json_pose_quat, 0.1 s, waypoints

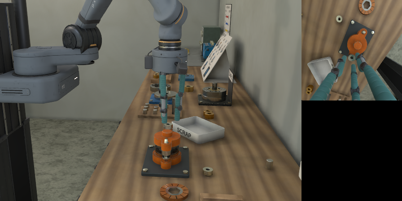R 510 -116 977, 0 0 -100, -39 -92 0, 36. Base. Camera 549 -1053 1295, -9 96 -28, 100 10 0
{"arm": {"position": [0.510, -0.116, 0.977], "rotation": [0.001, 0.980, -0.199, -0.002], "gripper": 0.036}, "base": [0.000, 0.000, 0.000]}

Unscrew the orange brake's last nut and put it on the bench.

{"arm": {"position": [0.510, -0.116, 0.951], "rotation": [0.001, 0.962, -0.274, -0.001]}}
